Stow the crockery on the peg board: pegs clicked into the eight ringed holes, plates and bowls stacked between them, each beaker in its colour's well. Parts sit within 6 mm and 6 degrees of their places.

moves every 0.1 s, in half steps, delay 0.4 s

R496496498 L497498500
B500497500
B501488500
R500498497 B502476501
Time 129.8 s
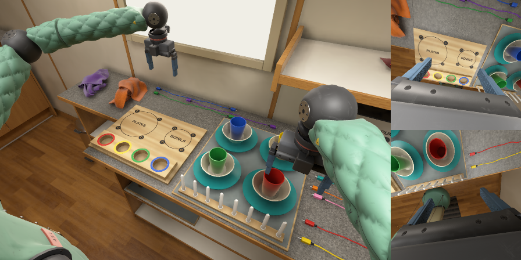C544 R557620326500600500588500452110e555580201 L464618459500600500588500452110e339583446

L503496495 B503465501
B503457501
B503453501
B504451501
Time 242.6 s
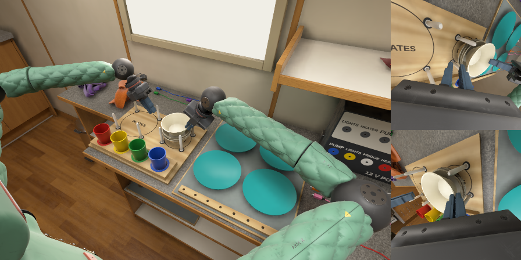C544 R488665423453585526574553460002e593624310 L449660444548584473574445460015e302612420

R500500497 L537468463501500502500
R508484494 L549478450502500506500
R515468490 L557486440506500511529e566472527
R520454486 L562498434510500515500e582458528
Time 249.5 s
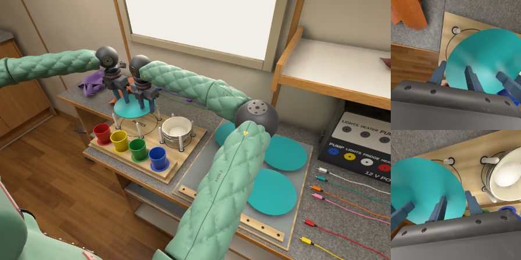C544 R441662449494600503588507452045e539604362 L409662466507600496587492452046e292602412

hold
hold
hold
R497502497 L508504491
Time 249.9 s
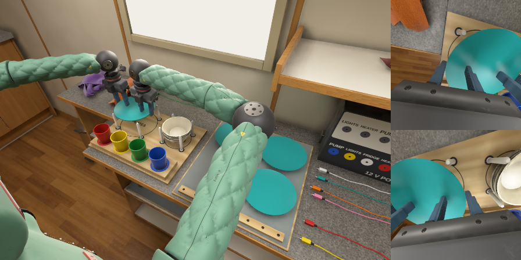C544 R440665449493600504588508452045e538606362 L409665466507600496588492452046e292603412

R499512496 L508512491
R497522497 L509522492
R496530498 L508528494
R496544498 L505542493
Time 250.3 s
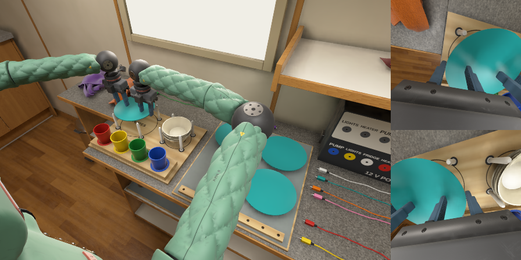C544 R440666449493600504588508452045e539606362 L409665466507600496588492452046e292603412

R494554499 L505554493e512516511
R494558499 L505560493e512516511
R496552498 L505550493
R496536498 L506536492
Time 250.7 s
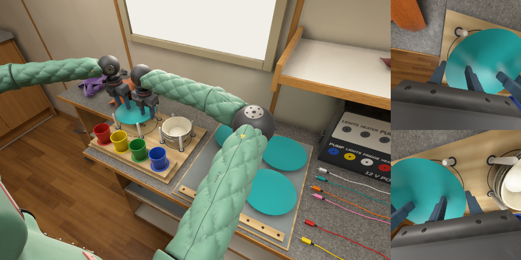C544 R441672449493600504588508452045e539610362 L409672466507600496588492452046e292605413

R496522498 L505522493
R499508496 L502508496
R502498493 L499496498
R508478494 L494478499
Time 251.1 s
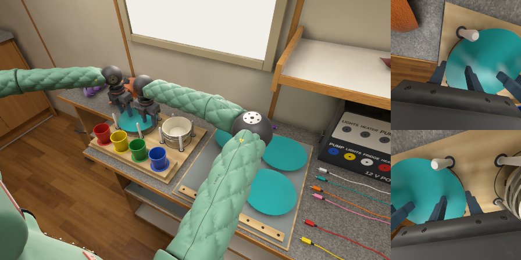C544 R441684449493600504588508452045e539616363 L409684466507600496588492452046e293608414

R512460493 L496458498
R521432485 L510430490
R531412475 L526410479e522466508
R552410460 L551412461
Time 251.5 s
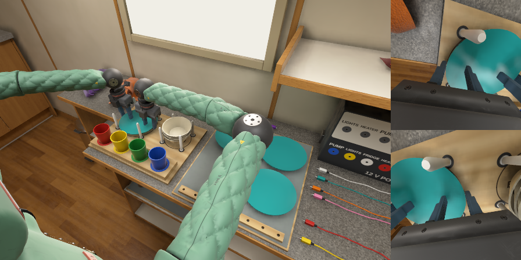C544 R442683448493600504588508453043e540616362 L408683467508600496587491452044e292608413

R571424448e557464456 L571424448
R584444439 L586444438
R589462435 L589462435
R591478434 L591478434e571474533
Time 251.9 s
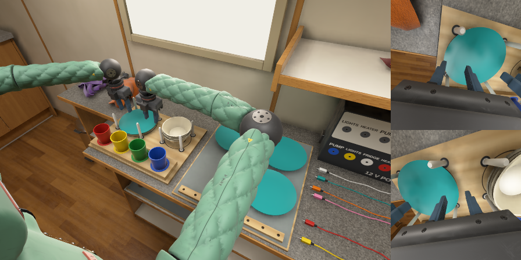C544 R450667442493600505588509453043e547608357 L416667461508600496587491452044e294602414

R592484433 L591484431e578470532
R595490430 L594490429e583474533
R595496430 L593496430e588480532
R595500430 L595500430e591486532
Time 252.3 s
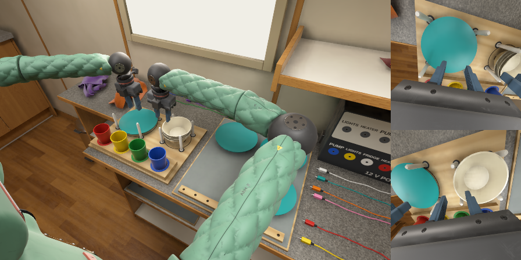C544 R468660429492600505588509453043e564603344 L434660448508600496587491452044e306596419

R593502430 L594500432e596486530
R594504429 L594502429e602484528
R593504430 L593502430e604486524
R595502430 L594504429e610488521
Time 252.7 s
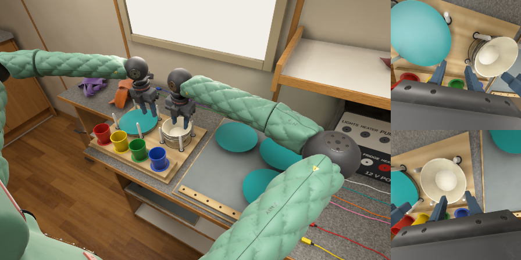C544 R485660417492600505588509453043e580604326 L451660436507600496587492452044e322590425

R594502431 L595502430e609490517
R595502430 L594502431e614492513
R595504430 L594502431e616494509
R594502431 L595502430e617496505
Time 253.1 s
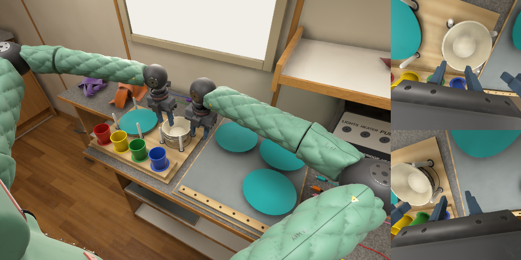C544 R505661403492600505588509453043e593606306 L471661422507600496587492452044e342585429

R594502431 L594502429e617498501
R593502430 L593504430e616500496
R592502433 L589504432e615502492
R592504433 L591504431e616506488
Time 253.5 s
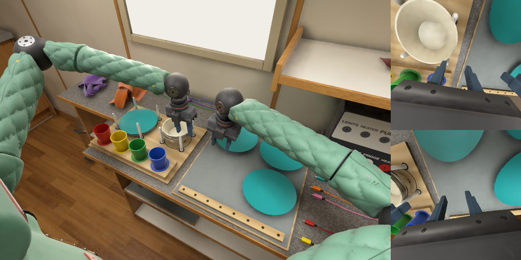C544 R528662387492600505588509453043e603609284 L494662406507600496587492452044e365582430

R589506432 L591504434e615508483
R589508432 L591508434e614512479
R589510435 L588512434e613516475
R589516435 L588518434e611520472
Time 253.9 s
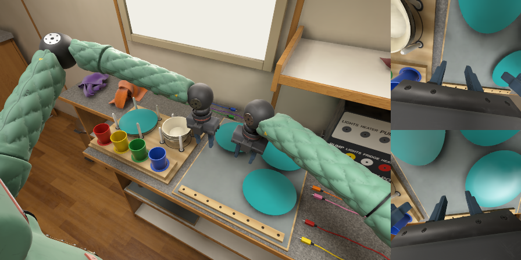C544 R548664373492600505588509453043e608612261 L513663392507600496587492452044e388580428

R588522434 L588522434
R583534437 L583534437
R572544446 L572544446
R546544465 L546546465
